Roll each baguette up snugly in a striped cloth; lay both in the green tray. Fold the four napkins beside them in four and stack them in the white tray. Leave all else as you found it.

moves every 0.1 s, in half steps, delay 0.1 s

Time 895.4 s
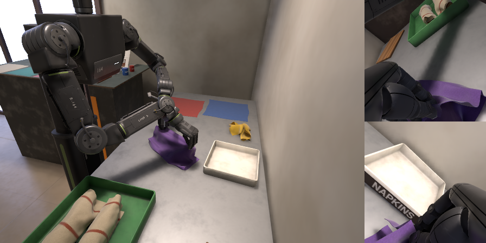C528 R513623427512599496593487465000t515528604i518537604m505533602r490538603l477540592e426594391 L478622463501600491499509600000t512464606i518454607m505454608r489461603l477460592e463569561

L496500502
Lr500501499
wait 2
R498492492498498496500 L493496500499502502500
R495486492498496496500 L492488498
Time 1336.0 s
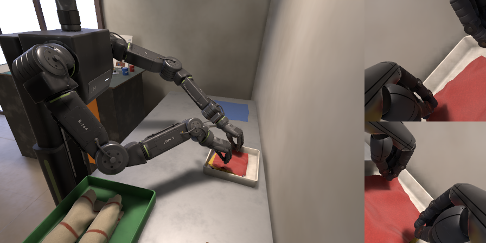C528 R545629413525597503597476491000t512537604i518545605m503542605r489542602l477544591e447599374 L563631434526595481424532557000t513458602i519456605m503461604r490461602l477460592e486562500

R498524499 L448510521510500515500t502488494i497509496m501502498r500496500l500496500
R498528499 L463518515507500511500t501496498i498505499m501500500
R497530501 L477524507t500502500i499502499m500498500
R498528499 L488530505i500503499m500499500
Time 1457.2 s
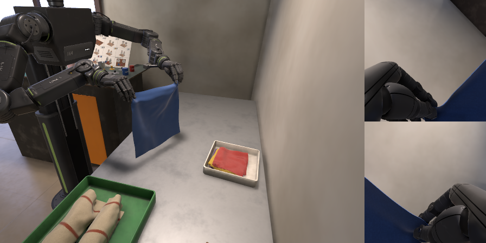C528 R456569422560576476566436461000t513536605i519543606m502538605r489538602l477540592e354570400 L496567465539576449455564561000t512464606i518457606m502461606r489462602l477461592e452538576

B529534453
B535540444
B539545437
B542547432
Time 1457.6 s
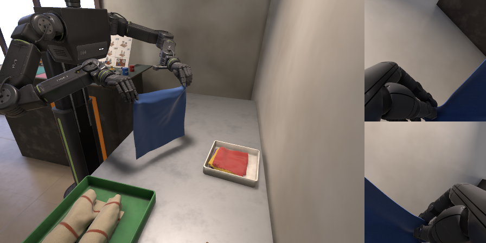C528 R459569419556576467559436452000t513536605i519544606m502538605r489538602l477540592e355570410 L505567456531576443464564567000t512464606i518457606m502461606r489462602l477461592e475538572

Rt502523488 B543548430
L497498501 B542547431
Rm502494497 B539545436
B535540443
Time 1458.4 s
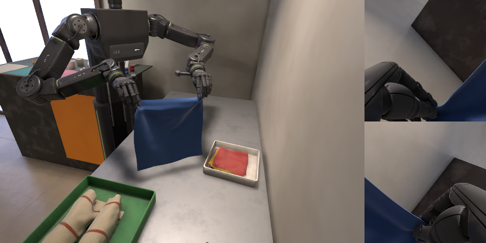C528 R463569408541576450540436434000t514536604i519544606m504539605r489538602l477540592e361570436 L519567427509577436488564576000t512464605i518457606m502461606r489462602l477461592e531538545

hold
hold
hold
hold
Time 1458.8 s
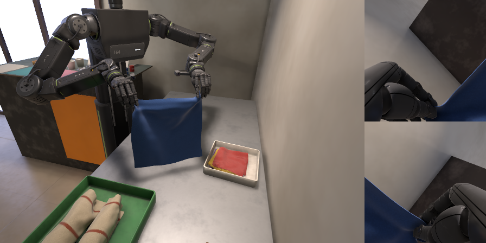C528 R461569408541576450539436434000t514536604i519544606m504539605r489538602l477540592e361570437 L517567426509576436490564576000t512464605i518457606m502461606r489462602l477461592e534538543

hold
hold
hold
hold
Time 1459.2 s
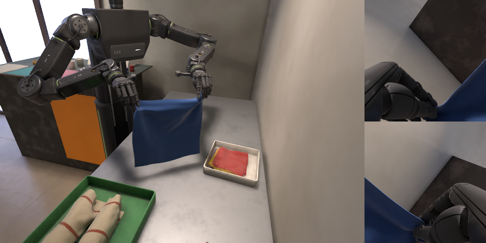C528 R462569407541576450539436434000t514536604i519544606m504539605r489538602l477540592e361570437 L518567426509577436489564576000t512464605i518457606m502461606r489462602l477461592e534538543

hold
hold
hold
hold
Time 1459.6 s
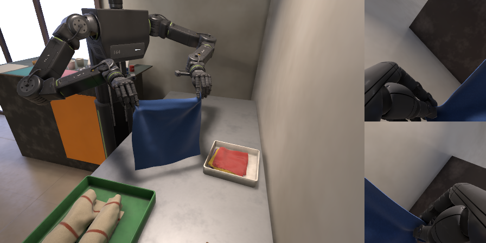C528 R462569407541576450539436434000t514536604i519544606m504539605r489538602l477540592e361570437 L518567426509577436490564576000t512464605i518457606m502461606r489462602l477461592e534538543

hold
hold
hold
hold
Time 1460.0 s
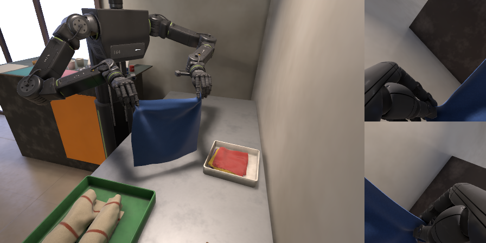C528 R462569407541576450539436434000t514536604i519544606m504539605r489538602l477540592e361570437 L518567426509577436490564576000t512464605i518457606m502461606r489462602l477461592e534538543

hold
hold
hold
hold
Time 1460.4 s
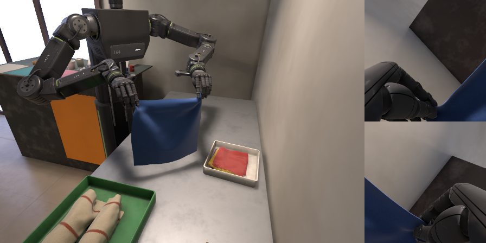C528 R462569407541576450539436434000t514536604i519544606m504539605r489538602l477540592e361570437 L518567426509577436490564576000t512464605i518457606m502461606r489462602l477461592e534538543

hold
hold
hold
hold
hold
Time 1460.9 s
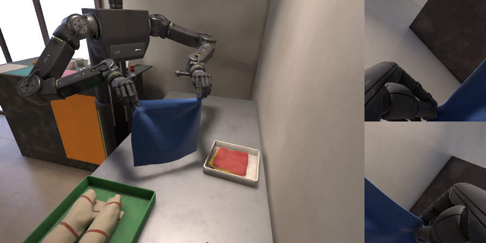C528 R462569407541576450539436434000t514536604i519544606m504539605r489538602l477540592e361570437 L518567426509577436490564576000t512464605i518457606m502461606r489462602l477461592e534538543

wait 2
R499502502 L499502502
R498508503 L501506503
R498516503 L500516504
R499524506 L500524504
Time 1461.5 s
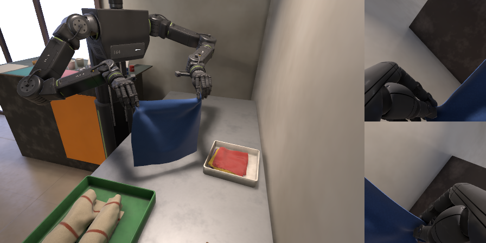C528 R462570407541576450539436434000t514536604i519544606m504539605r489538602l477540592e361570437 L518568426509577436490564576000t512464605i518457606m502461606r489462602l477461592e533538543

R499532506 L501532505
R499538506 L501538505
R497544510 L501544510
R496544514 L498546515
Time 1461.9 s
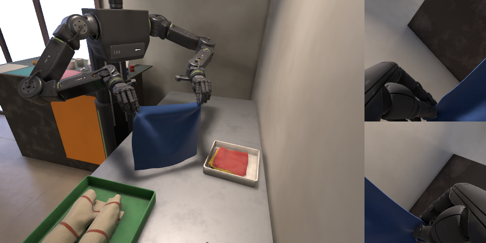C528 R462575408541576450539436434000t514536604i519544606m504539605r489538602l477540592e360571440 L518574426509577436490564576000t512464605i518457606m502461606r489462602l477461592e532542544

R493544519 L495544520
R492542525 L495542525
R491540532e490512522 L492540530
R488538537e489512523 L490538536
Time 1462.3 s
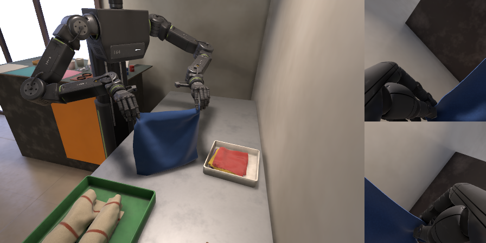C528 R461583411541576450539436434000t514536604i519544606m504539605r489538602l477540592e358574444 L517581429509577436490564576000t512464605i518457606m502461606r489462602l477461592e530548546

R487538541e488512525 L487538541
R485540545e487514530 L485540545
R483540548e485514533 L483540548e491526539
R482542550e484514535 L484542551
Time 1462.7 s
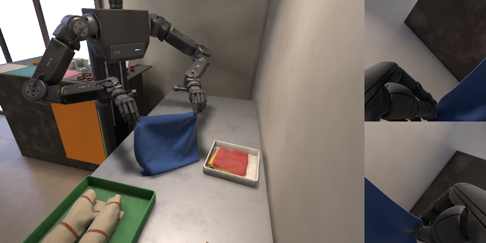C528 R459590418541576450539436434000t514536604i519544606m504539605r489538602l477540592e356576448 L515588436509576436490564576000t512464605i518457606m502461606r489462602l477461592e529554552

R483542553e486512536 L483542553
R482542554 L482542554
R482542554 L482542554
R481542556 L482542554
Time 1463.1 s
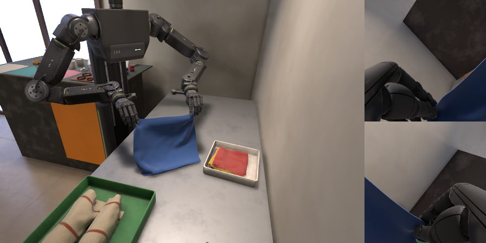C528 R456597426541576450539436434000t514536604i519544606m504539605r489538602l477540592e354578454 L513595444509576436489564576000t512464605i518457606m502461606r489462602l477461592e527558559

R481540556 L482542554
R481540556 L481540556502500501500
R481540556 L483540557
R481540556502500501500 L481538556e484514546
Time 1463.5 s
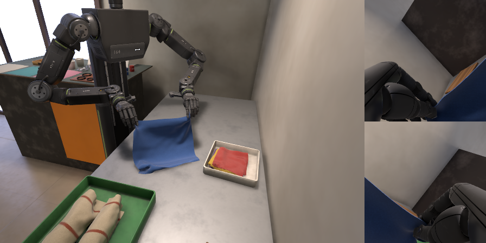C528 R453604435541576450539436434000t514536604i519544606m504539605r489538602l477540592e351580461 L510602453509577437489564576000t512464605i518457606m502461606r489462602l477461592e523563568

R481538556 L483538557
R481538556e492506530 L481538556503500499500
R481538556502500501500e493504528 L481538556
R481538556 L481538556
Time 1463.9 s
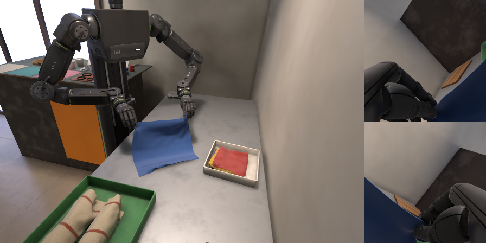C528 R450610444541577450539436433000t514536604i519544606m504539605r489538602l477540592e349581467 L507609463509577437489563577000t512464605i518457606m502461606r489462602l477461592e520565576

R480538558 L481538556
R478538557502500501500e490504545 L480538558
R480538558e488504556 L480538558502500501500
R481538556e491504555 L481538556
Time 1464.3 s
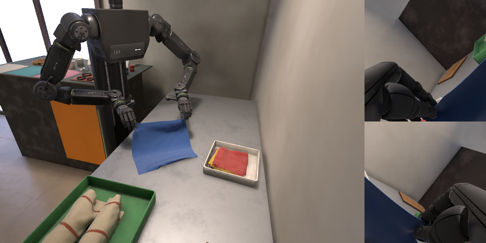C528 R447617454540577451539437433000t514536604i519544606m504539605r489538602l477540592e348582473 L504615472509578438489563577000t512464605i518457606m502461606r489462602l477461592e516567584

R482536554502500501500 L482538554
R481536552 L481536552
R483532545 L484532546503500499500
R487526539 L487526539
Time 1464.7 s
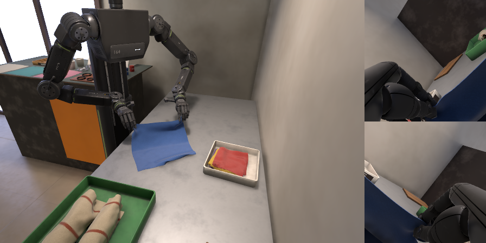C528 R444623463540578451539438432000t514536604i519544606m504539605r489538602l477540592e347583481 L501621481509578438489562577000t512464605i518457606m502461606r489462602l477461592e512568590

R490520529 L490520529
R491514520502500501500 L493514519
L496508511
hold
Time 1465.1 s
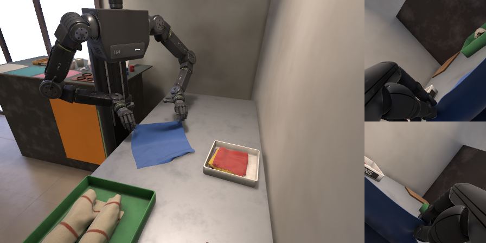C528 R443627468540578452539438432000t514536604i519544606m504539605r489538602l477540592e347583484 L499625486509579439489562578000t512464605i518457606m502461606r489462602l477461592e510568594

hold
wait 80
R500496496 L500496496
R503492490 L503490490
R505484480 L505482480
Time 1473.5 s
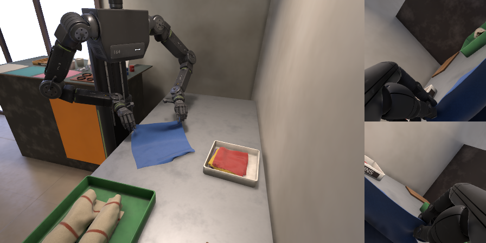C528 R443626467539578452540438432000t514536604i519544606m504539605r489538602l477540592e347583484 L499625486509579439489562578000t512464605i518457606m502461606r489462602l477461592e510568594

R507476472 L507476472
R510466459498500499500 L512468460498500499500
R515460451 L515460451e521496468
R516454445 L517452443497500501500e528494461
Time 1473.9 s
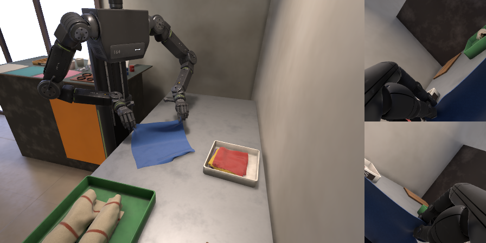C528 R445622462539578452540438432000t514536604i519544606m504539605r489538602l477540592e347583482 L501621481509579439489562578000t512464605i518457606m502461606r489462602l477461592e511568592

R518450438499500497500 L519448439497500501500e531490456
R519448437498500496500 L520448438e530490453
R519446437 L519448437498500499500e531488451
R519446437497500498500 L519446437e530486448
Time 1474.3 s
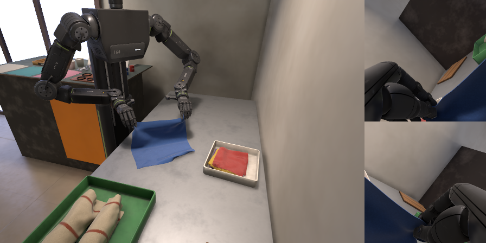C528 R448614452540577451539437433000t514536604i519544606m504539605r489538602l477540592e347582477 L504613471508578438489563577000t512464605i518457606m502461606r489462602l477461592e516567585

R518446438 L518446438497500498500e531482447
R518446438 L520446438e530480446
R518446438498500499500 L519446439
R518446438 L519446439
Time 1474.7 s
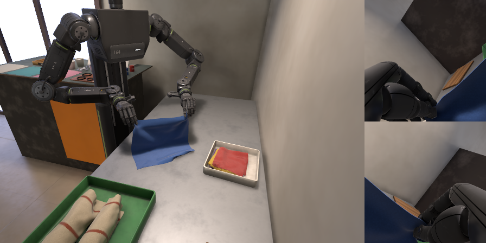C528 R451606441541577451539437433000t514536604i519544606m504539605r489538602l477540592e349582470 L508604460509577437489564576000t512464605i518457606m502461606r489462602l477461592e521564576

R518446438 L518444438
R518446438498500499500e520492451 L519444439
R518444438e521490449 L519444439
R518444438e522488448 L519446439
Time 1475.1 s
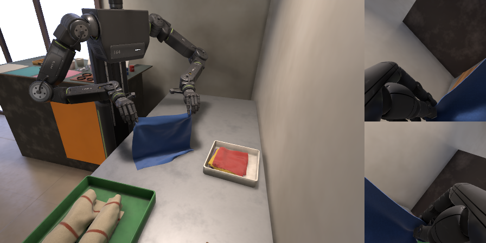C528 R455597431541576450539436434000t514536604i519544606m504539605r489538602l477540592e351581463 L511595449509577437489564576000t512464605i518457606m502461606r489462602l477461592e526560566

R518446441 L518446441
R517448443 L517448443
R515450446 L517450447
R515452451 L515452451
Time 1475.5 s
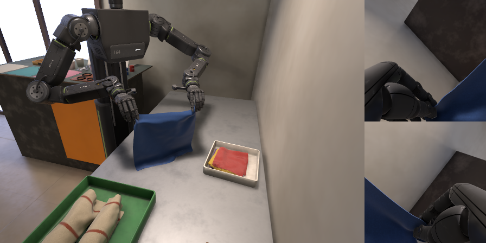C528 R458588421541576450539436434000t514536604i519544606m504539605r489538602l477540592e355579455 L515587439509577437489564576000t512464605i518457606m502461606r489462602l477461592e529554557

R514456453 L514456453
R512460456 L515460455
R511462458 L514462457e507466457
R512464460 L512464460e505468461
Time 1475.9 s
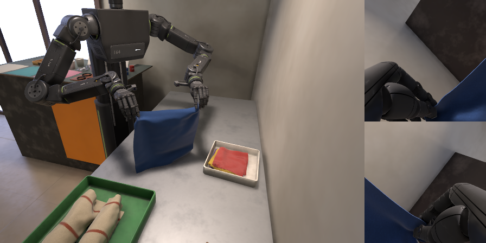C528 R461581412541576450539436434000t514536604i519544606m504539605r489538602l477540592e358577448 L517580431509577437489564576000t512464605i518457606m502461606r489462602l477461592e531549549

R511466462 L511466465e503470463
R509470468 L509470468e501476470
R508474475 L510474476e500480472
R506480482 L506480482e501484479
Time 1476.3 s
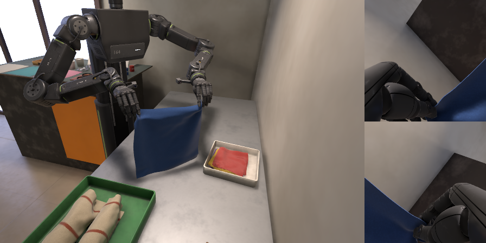C528 R463576406541576450539436434000t514536604i519544606m504539605r489538602l477540592e361575444 L519574424509577437489564576000t512464605i518457606m502461606r489462602l477461592e531544543

R503486488 L504486489e499490486
Le499494490
hold
hold
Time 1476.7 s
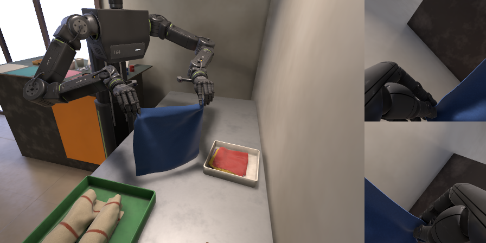C528 R464574404541576450539436434000t514536604i519544606m504539605r489538602l477540592e362574442 L520572422509577437489564576000t512464605i518457606m502461606r489462602l477461592e531542540

R499498502
hold
hold
hold
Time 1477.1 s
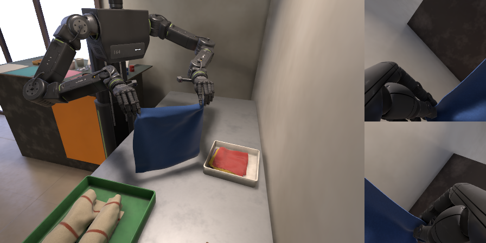C528 R464574403541576450539436434000t514536604i519544606m504539605r489538602l477540592e362574442 L520572422509577437489564576000t512464605i518457606m502461606r489462602l477461592e531542540

hold
hold
hold
hold
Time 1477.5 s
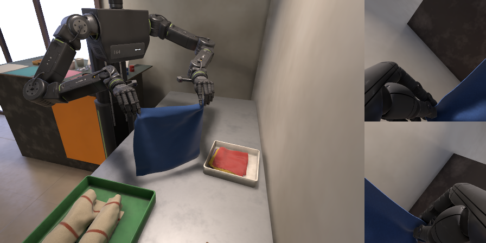C528 R464574403541576450538436434000t514536604i519544606m504539605r489538602l477540592e362574442 L520572422509577437489564576000t512464605i518457606m502461606r489462602l477461592e531542540

hold
hold
hold
hold
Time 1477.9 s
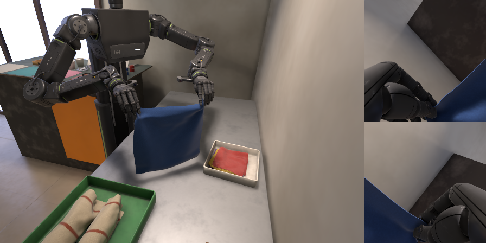C528 R464574403541576450538436434000t514536604i519544606m504539605r489538602l477540592e362574442 L520572422509577437489564576000t512464605i518457606m502461606r489462602l477461592e531542540

hold
hold
hold
hold
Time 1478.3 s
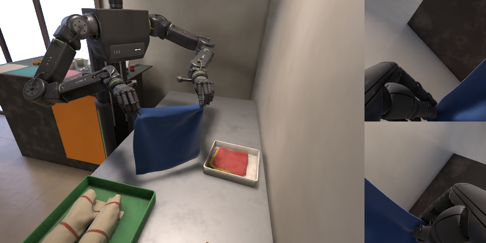C528 R464574403541576450538436434000t514536604i519544606m504539605r489538602l477540592e362574442 L520572422509577437489564576000t512464605i518457606m502461606r489462602l477461592e531542540

hold
hold
R497502505 L500502504
R497506510 L498506508
R495514516 L495514516
